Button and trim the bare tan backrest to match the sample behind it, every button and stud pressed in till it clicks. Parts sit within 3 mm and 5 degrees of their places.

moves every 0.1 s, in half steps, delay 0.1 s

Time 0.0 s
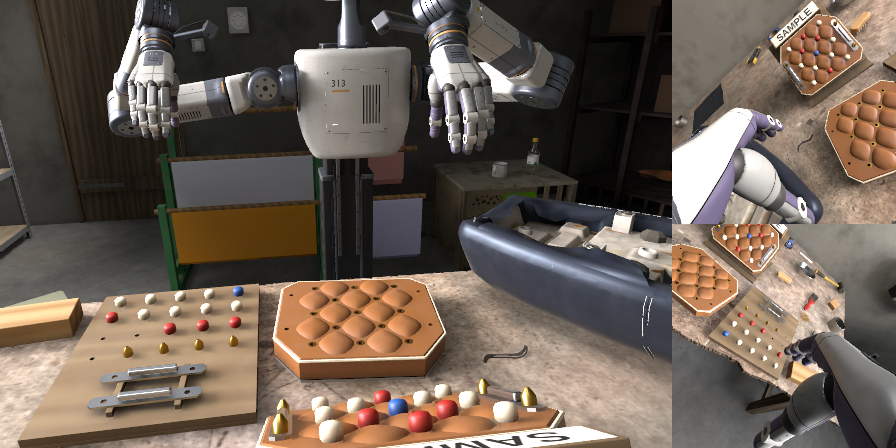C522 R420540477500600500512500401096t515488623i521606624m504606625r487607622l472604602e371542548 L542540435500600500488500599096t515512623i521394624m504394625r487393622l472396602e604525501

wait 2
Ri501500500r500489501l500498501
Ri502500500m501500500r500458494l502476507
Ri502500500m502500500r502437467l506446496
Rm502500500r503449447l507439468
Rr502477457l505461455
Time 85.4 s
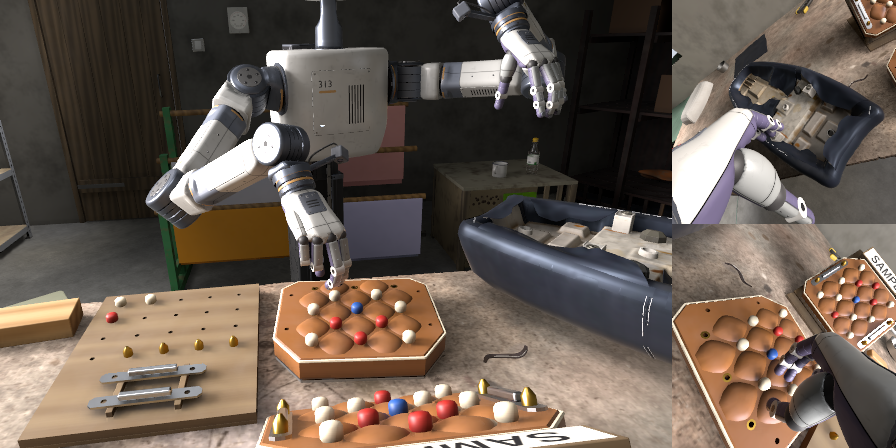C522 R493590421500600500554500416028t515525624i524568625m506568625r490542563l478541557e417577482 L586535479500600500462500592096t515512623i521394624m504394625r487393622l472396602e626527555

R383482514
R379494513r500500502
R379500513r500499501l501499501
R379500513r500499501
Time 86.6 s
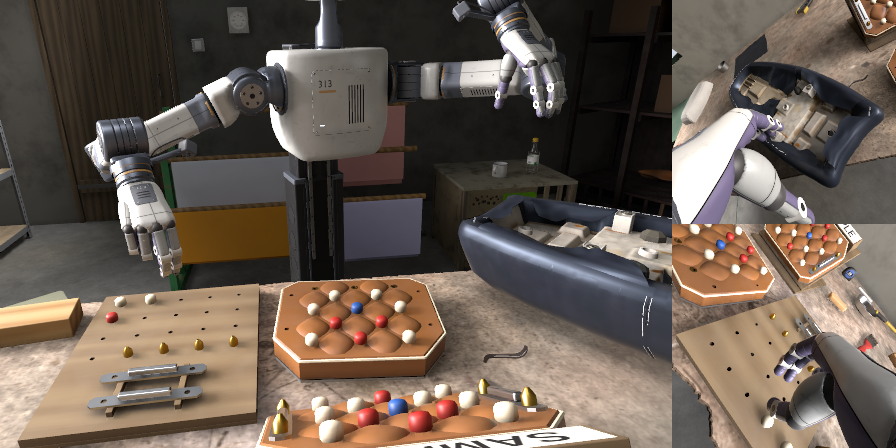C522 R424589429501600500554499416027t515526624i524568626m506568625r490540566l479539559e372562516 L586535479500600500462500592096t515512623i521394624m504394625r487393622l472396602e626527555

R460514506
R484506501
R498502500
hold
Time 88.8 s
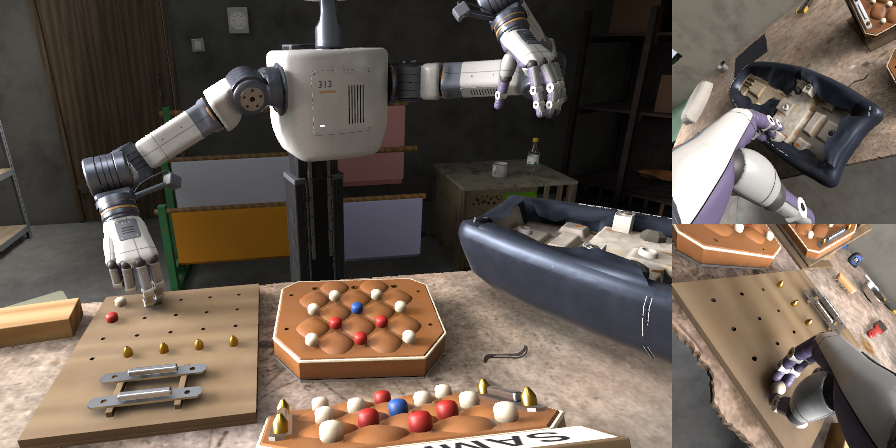C522 R417604430500600500554500416013t515532625i524559626m506560625r490540566l479539559e374571524 L586535479500600500462500592096t515512623i521394624m504394625r487393622l472396602e626527555

Rt500506498i499497498m500498498r500500499
R500500500t501507497i499497498r500500497l500500498
R500492500t501509498i499496499m500496499
R502480500t501508498i499495499r500500497l501500497
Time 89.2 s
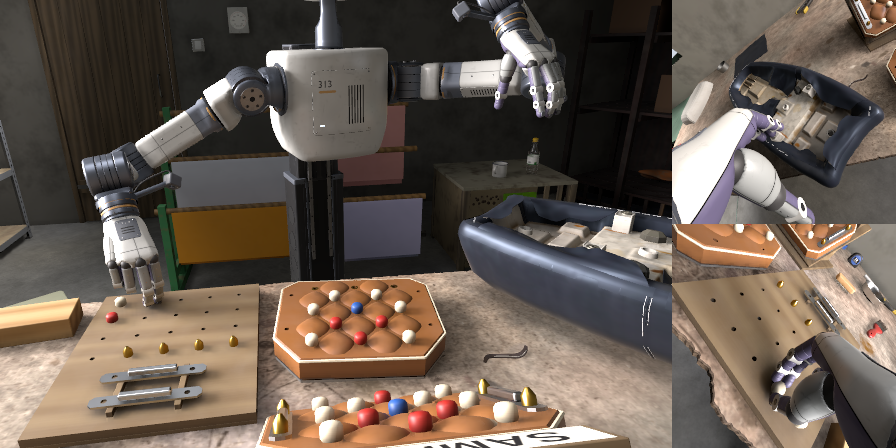C522 R417604430500600500554500416011t515532624i524558625m507560625r490540565l479539559e374571524 L586535479500600500462500592096t515512623i521394624m504394625r487393622l472396602e626527555

R504460500t501507499r500500497
R510444501l500500498
R532430500
R560428501r500501498l500501498
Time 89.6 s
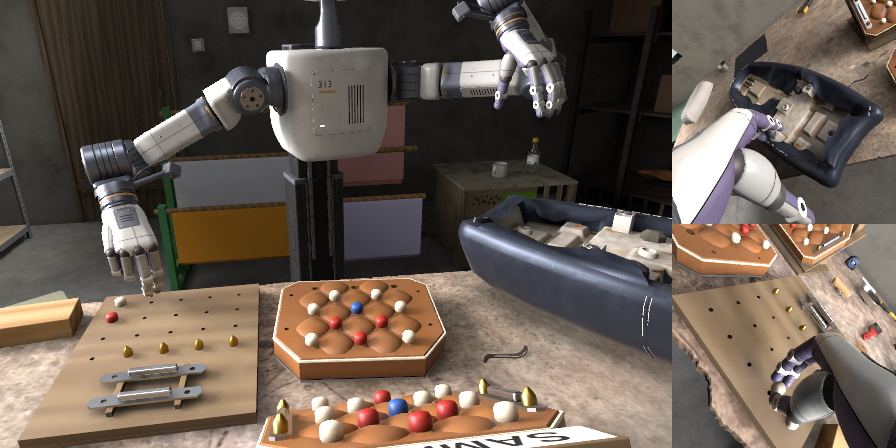C522 R418597430500600500554500416011t515532625i524558626m507559626r490540561l479539556e373569523 L586535479500600500462500592096t515512623i521394624m504394625r487393622l472396602e626527555

R590448501
R608474502
R614494500
R614500500
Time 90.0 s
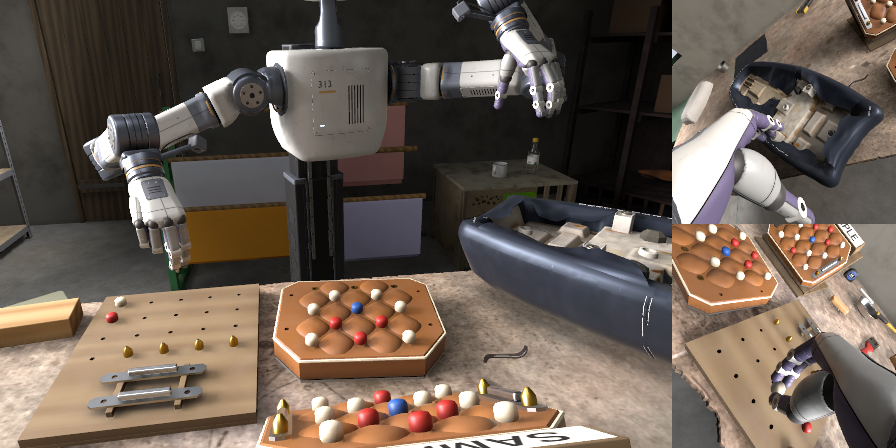C522 R434587431500600500554500416011t515532625i524558626m507559626r490541560l479540554e372560514 L586535479500600500462500592096t515512623i521394624m504394625r487393622l472396602e626527555

R616502500
R620500501
R622498501
R618498500
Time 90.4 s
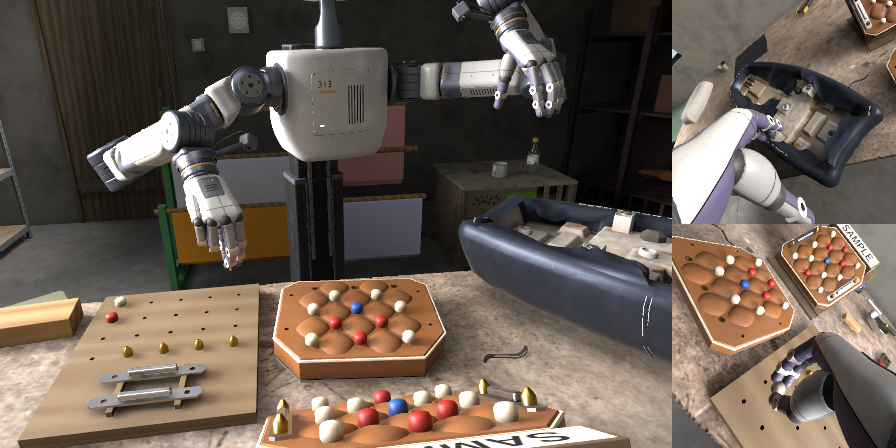C522 R456587431500600500554500416011t515532625i524558626m507559626r490541560l479540554e383565500 L586535479500600500462500592096t515512623i521394624m504394625r487393622l472396602e626527555

R618500500
R616500500
R616500502
R618500502
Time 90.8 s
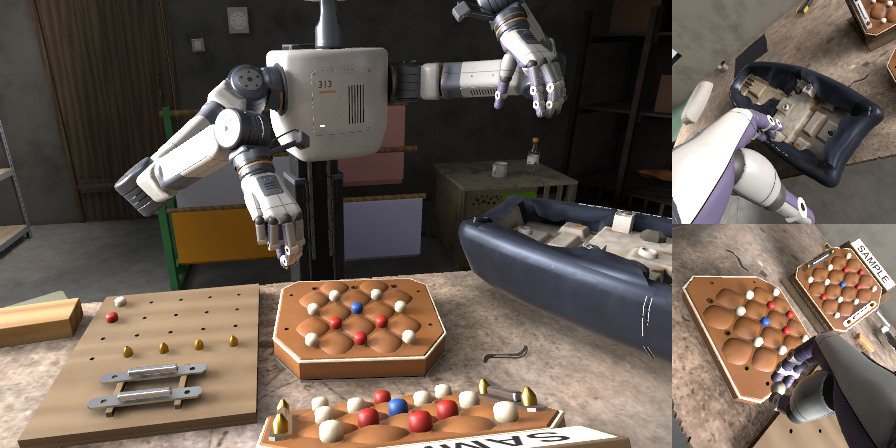C522 R480587431500600500554500416011t515532625i524558626m507559626r490541560l479540554e401574488 L586535479500600500462500592096t515512623i521394624m504394625r487393622l472396602e626527555

R616502500
R616506500
R614512502
R606518502
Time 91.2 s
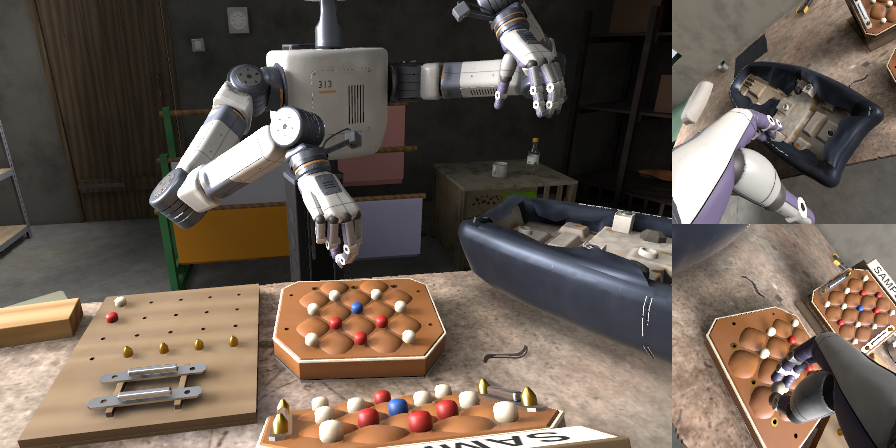C522 R503587431500600500554500416011t515532625i524558626m507559626r490541560l479540554e422577480 L586535479500600500462500592096t515512623i521394624m504394625r487393622l472396602e626527555

R586522501
R564520501
R534512502
hold
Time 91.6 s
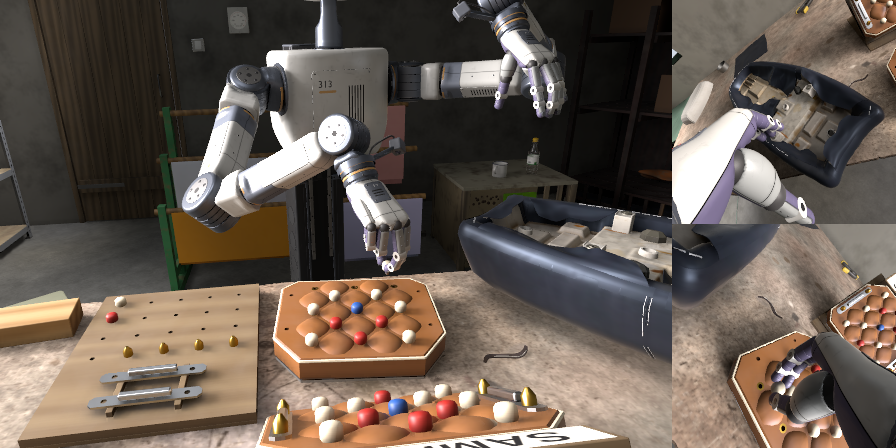C522 R521591431500600500554501416011t515532625i524558626m507559626r490541560l479540554e437579477 L586535479500600500462500592096t515512623i521394624m504394625r487393622l472396602e626527555

hold
hold
hold
R500512500
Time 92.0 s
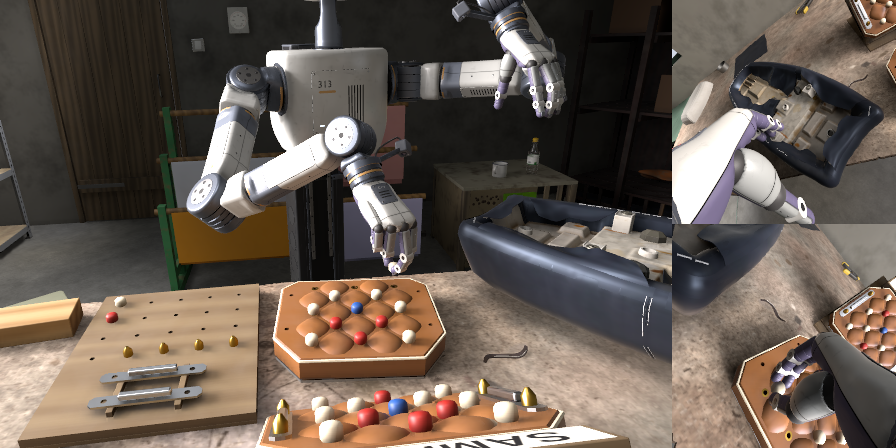C522 R522591431500600500554500416011t515532625i524558626m507559626r490541560l479540554e439579477 L586535479500600500462500592096t515512623i521394624m504394625r487393622l472396602e626527555

R500522500
R500526500
R500522500
R500518500
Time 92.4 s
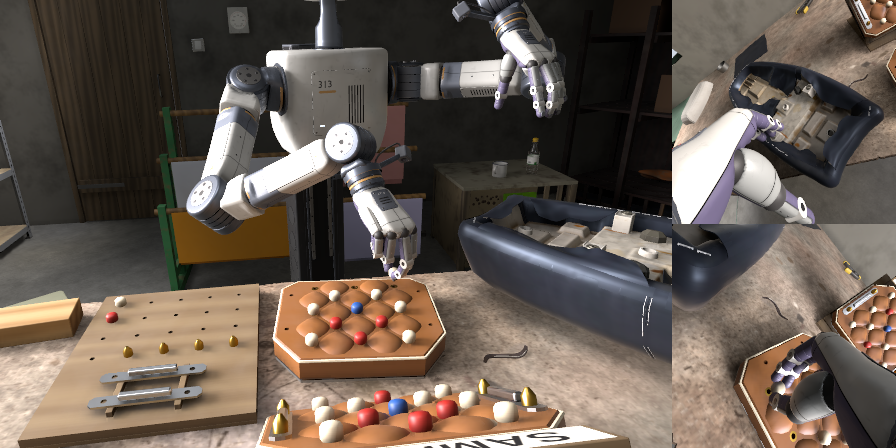C522 R522595431500600500554500416011t515532625i524558626m507559626r490541560l479540554e438580478 L586535479500600500462500592096t515512623i521394624m504394625r487393622l472396602e626527555

R500516500
R500514500
R500512500
R500508500
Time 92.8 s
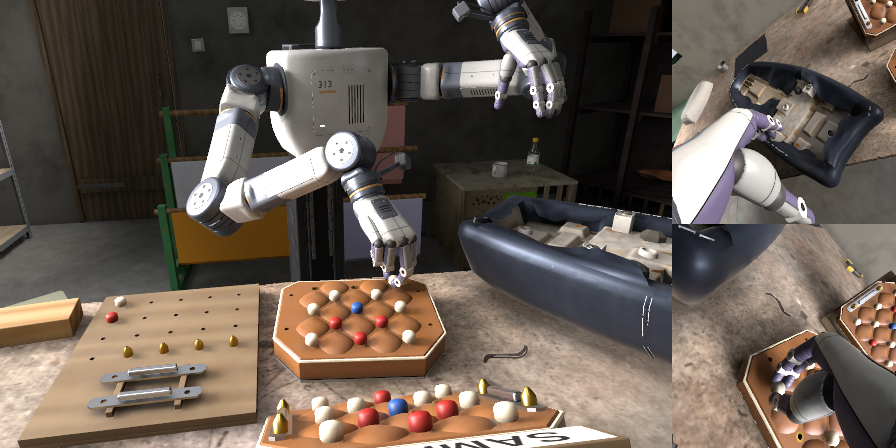C522 R523598431500600500554500416011t515532625i524558626m507559626r490541560l479540554e438582479 L586535479500600500462500592096t515512623i521394624m504394625r487393622l472396602e626527555

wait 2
R500500500t501504499i500498499m500498499
Rt500499500i500499500m500499500
R500498500t500498500i500502500m500502500
R500496500t500496500i500504500m500504500
R500488500t500492499i500512499m500510499r500500502l500500501
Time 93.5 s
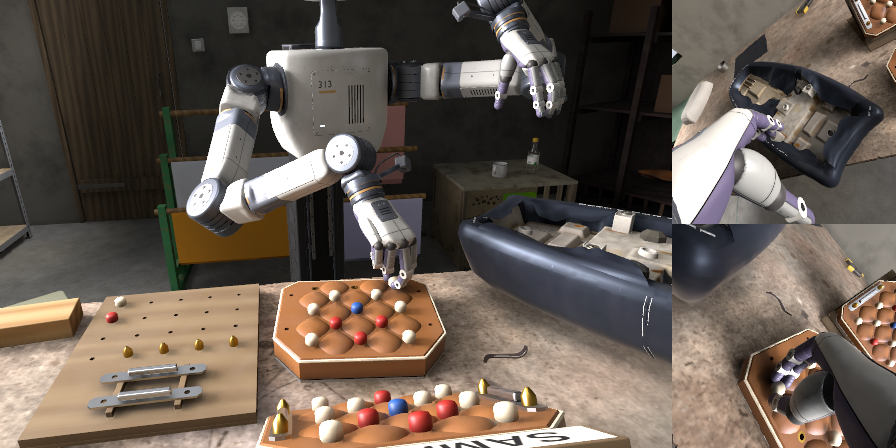C522 R522599431500600500554500416013t515531625i524558626m507559626r490541560l479540554e437582480 L586535479500600500462500592096t515512623i521394624m504394625r487393622l472396602e626527555

R498478500t500494500r500499504l500500502
R484460497t500497500i499506500m500505500r500499504
R466446496t500501500r500500504l500500502
R432448490i499499500m500499500r500500502
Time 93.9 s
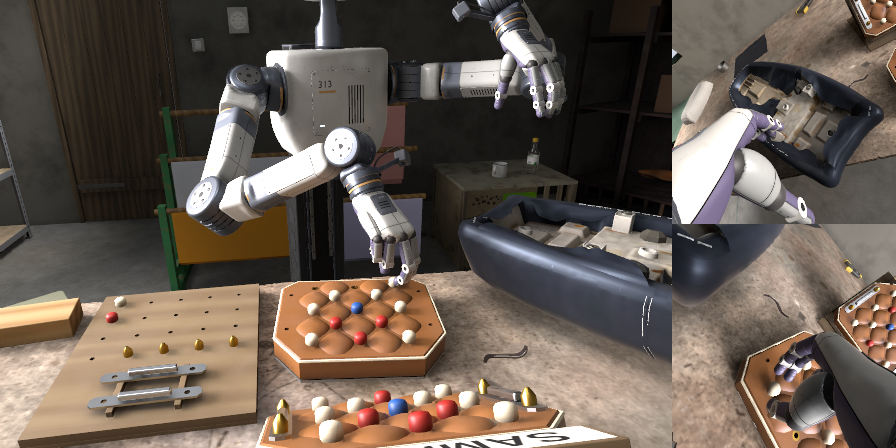C522 R522595431500600500554500416030t515524625i524569625m507569625r490540563l479540555e437581479 L586535479500600500462500592096t515512623i521394624m504394625r487393622l472396602e626527555

R403464487i500499500r500500502l500500502
R381484483
R379494483l500500502
R379500483
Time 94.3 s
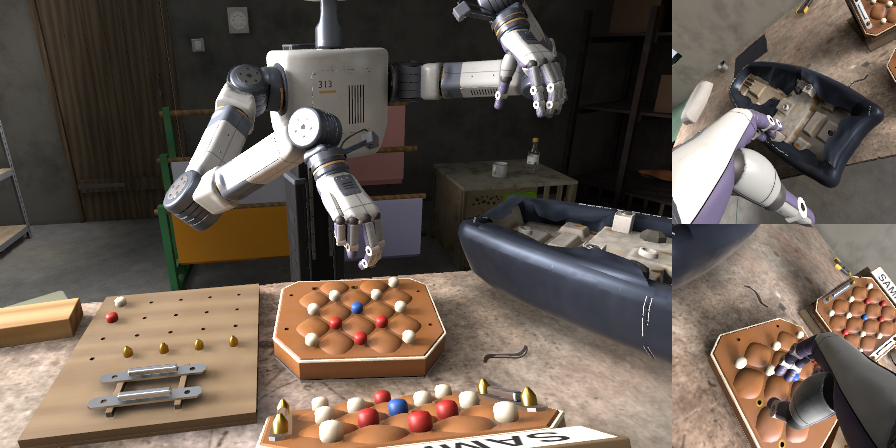C522 R505587429500600500554500416027t515526624i524568626m507568625r490540566l478540558e424578479 L586535479500600500462500592096t515512623i521394624m504394625r487393622l472396602e626527555

R379500483l501499502
R379500485
R381500485
R379500483
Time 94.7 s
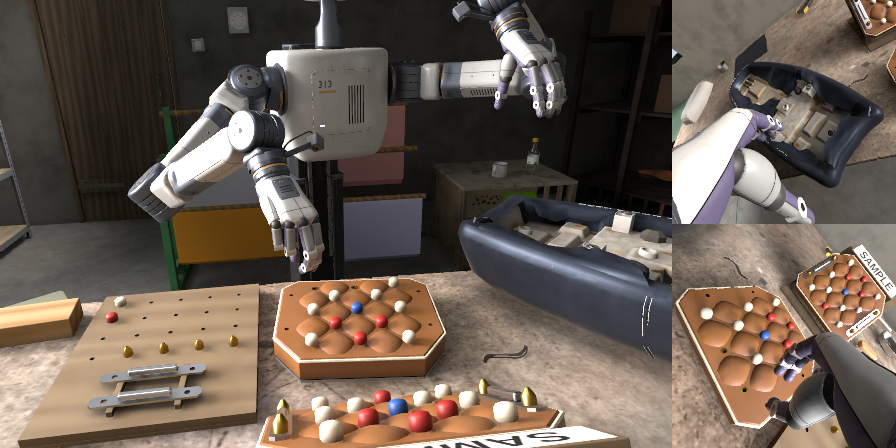C522 R481587426500600500554500416027t515526624i524568626m507568625r490540566l479539560e405575486 L586535479500600500462500592096t515512623i521394624m504394625r487393622l472396602e626527555

R379500483
R379500483
R379500483
R381500483
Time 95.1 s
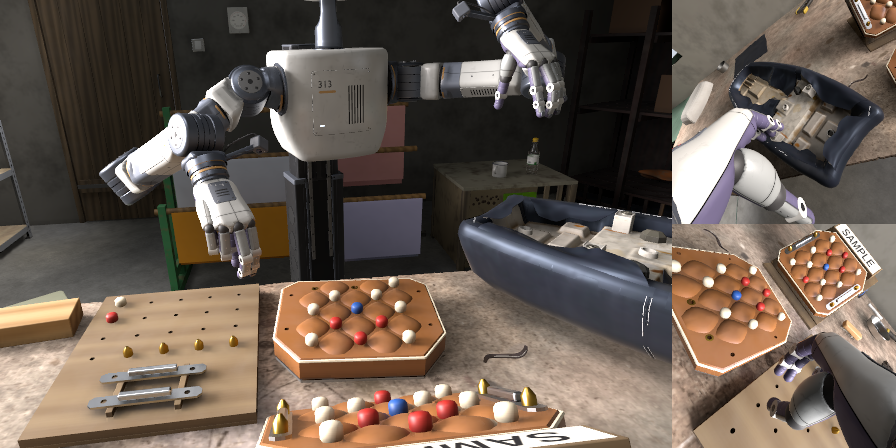C522 R457587423500600500554500416027t515526624i524568626m507568625r490540566l479539560e388568496 L586535479500600500462500592096t515512623i521394624m504394625r487393622l472396602e626527555

R381500485
R379504485
R381506483
R383512484
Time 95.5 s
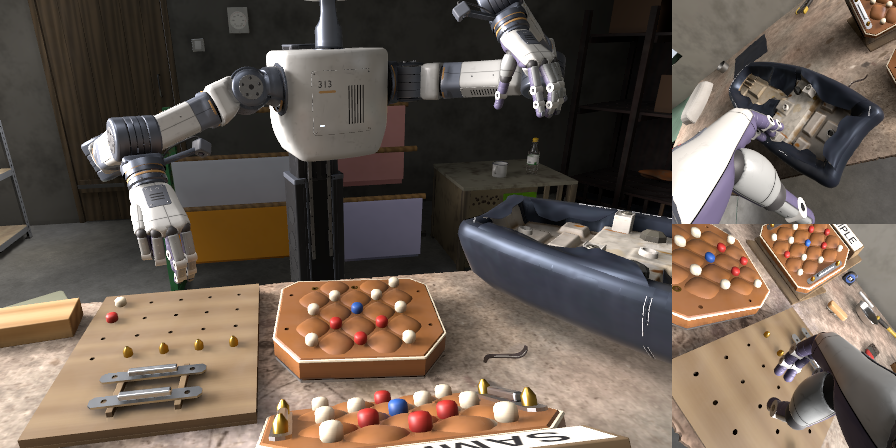C522 R433587420500600500554500416027t515526624i524568626m507568625r490540566l479539560e375558506 L586535479500600500462500592096t515512623i521394624m504394625r487393622l472396602e626527555

R389518486
R408522489
R430522492
R462514496
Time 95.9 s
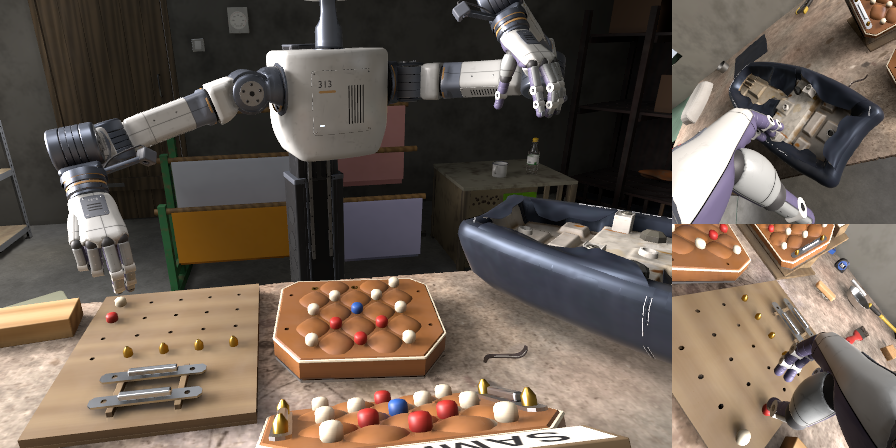C522 R411590417501600500554500416027t515526624i524568626m507568625r490540566l479539560e371555512 L586535479500600500462500592096t515512623i521394624m504394625r487393622l472396602e626527555

hold
hold
hold
hold
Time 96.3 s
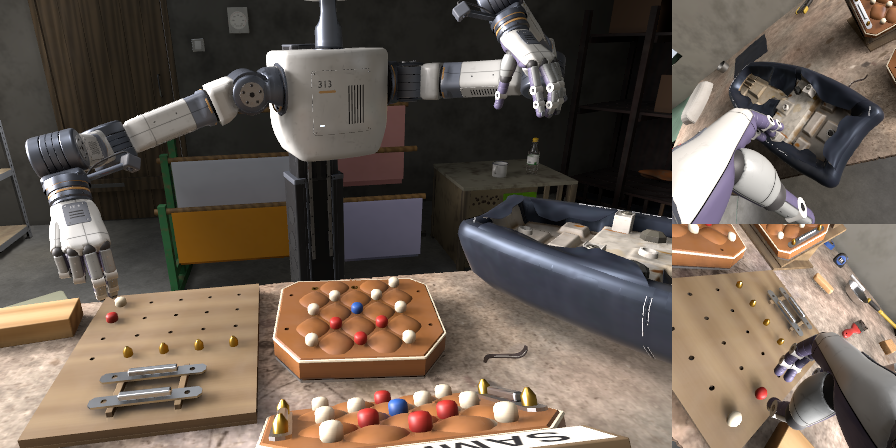C522 R406592416500600500554500416027t515526624i524568626m507568625r490540566l479539560e371556513 L586535479500600500462500592096t515512623i521394624m504394625r487393622l472396602e626527555

R502524498
R504548498
R504558500
R502548500
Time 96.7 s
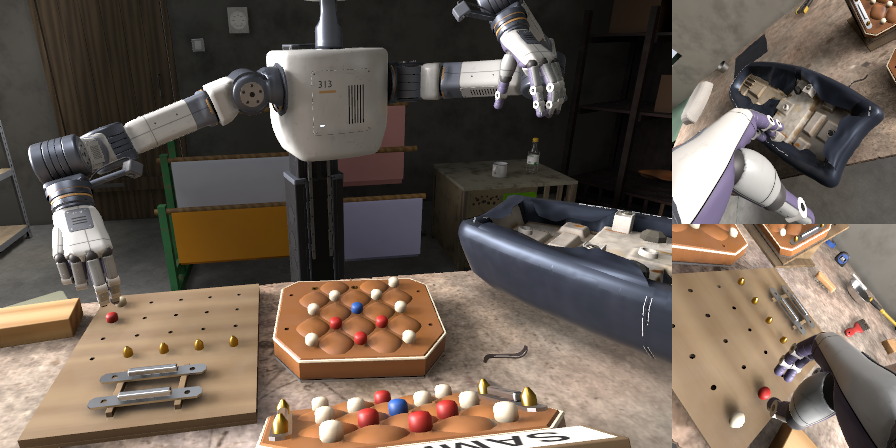C522 R407596416500600500554500416027t515526624i524568626m507568625r490540566l479539560e372558513 L586535479500600500462500592096t515512623i521394624m504394625r487393622l472396602e626527555

R500534500
R500524500
R500512500
hold
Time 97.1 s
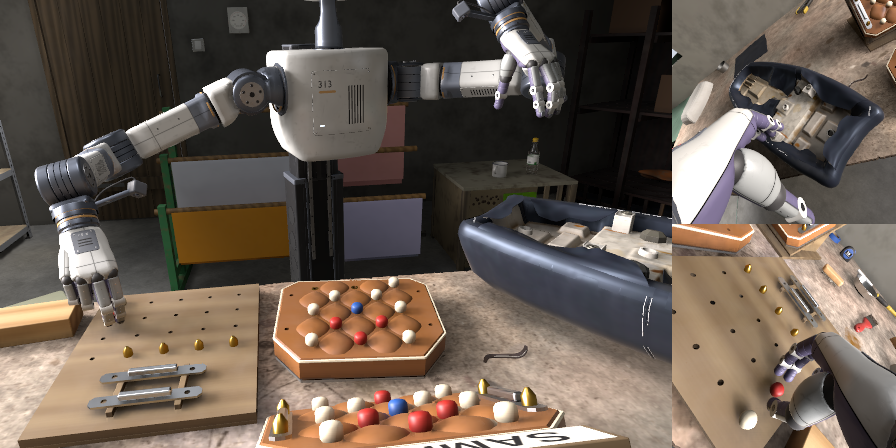C522 R407604416500600500554500416027t515526624i524568626m507568625r490540566l479539560e373561514 L586535479500600500462500592096t515512623i521394624m504394625r487393622l472396602e626527555

hold
R500500500
hold
Rt500505500i500494500m500495500
hold
Rt500505500i500494500m500495500
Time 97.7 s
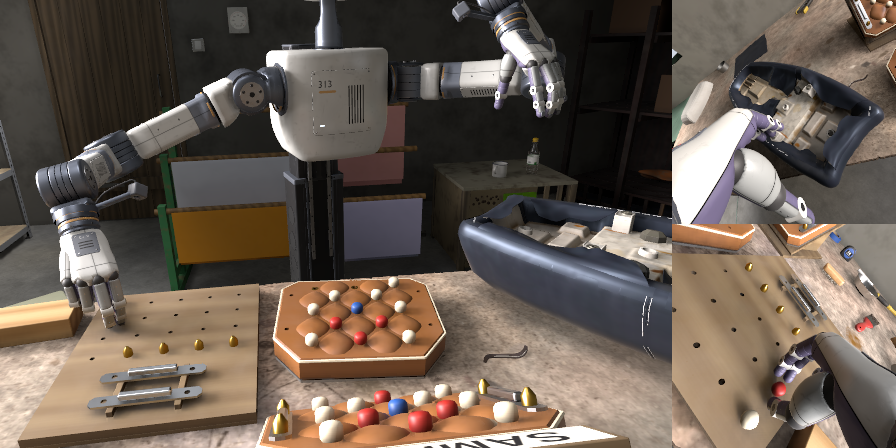C522 R407604416500600500554500416022t515528624i524565626m507565625r490540566l479539560e373562514 L586535479500600500462500592096t515512623i521394624m504394625r487393622l472396602e626527555

Rt500505500i500494500m500495500
Rt500504500i500494500m500495500
Rt500505500i500494500m500495500
Rt500500499i500495500m499500500
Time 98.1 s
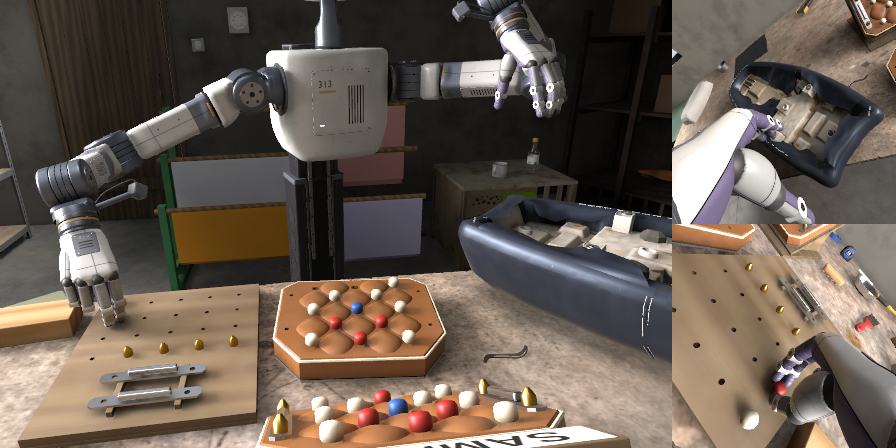C522 R407604416500600500554500416013t515532625i524558626m507560626r490540566l479539560e373562514 L586535479500600500462500592096t515512623i521394624m504394625r487393622l472396602e626527555

Rt500506498i499497499m499498499r500500499l500500499
Rt501508497m500497498r500500497l500500497
Rm500497499
R500496500t501506499r500500497l500500497
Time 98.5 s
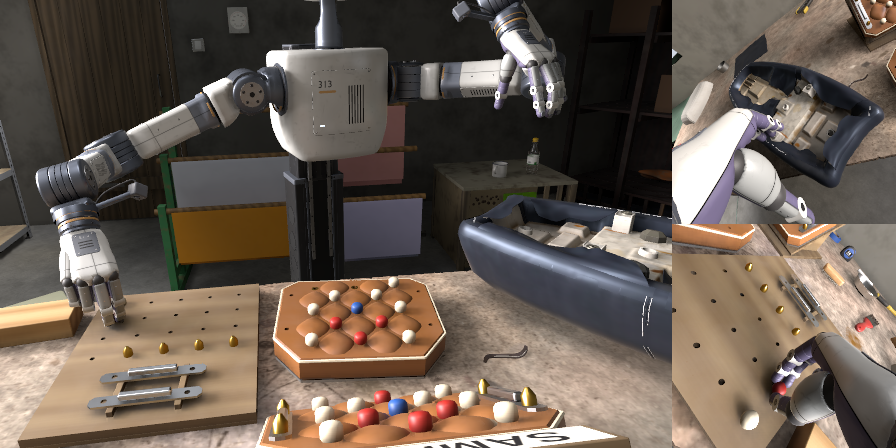C522 R407604416500600500554500416011t515532624i524557626m506560625r490540564l479539558e373562514 L586535479500600500462500592096t515512623i521394624m504394625r487393622l472396602e626527555

R500488500i500497499
R502470500r499501498l500501498
R504448500e490468495
R522430503
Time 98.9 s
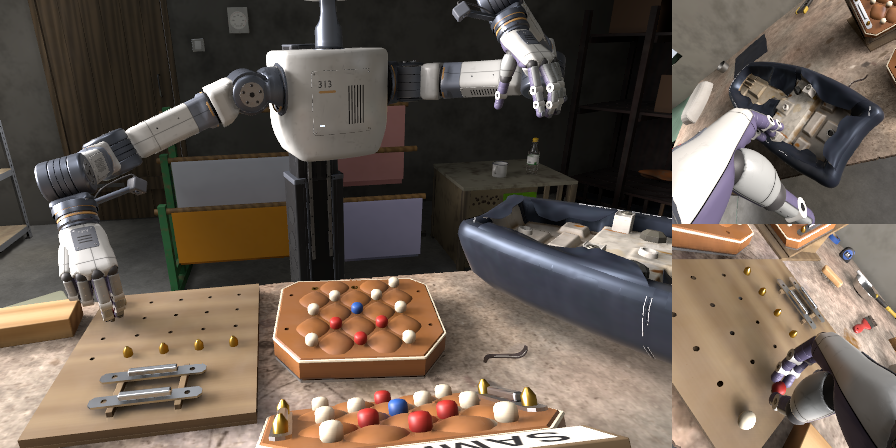C522 R407601416500600500554500416011t515532624i524558626m506560626r490540561l479540555e372561514 L586535479500600500462500592096t515512623i521394624m504394625r487393622l472396602e626527555

R552424507
R585438513
R607464516
R617490518i499496499r500501499
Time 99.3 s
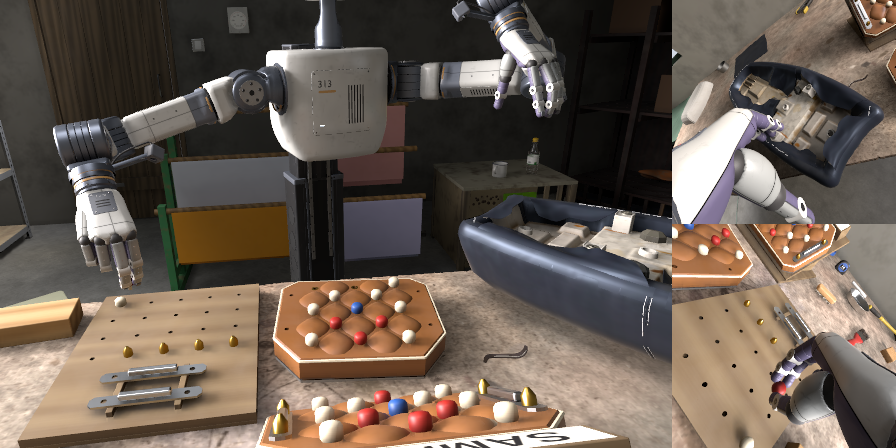C522 R419587418500600500554500416011t515533625i524558626m506560626r490541561l478540555e371553511 L586535479500600500462500592096t515512623i521394624m504394625r487393622l472396602e626527555

R621498517t501507499
R621500517t501507498l500500499
R621500519r500501499
R623500519i499496498
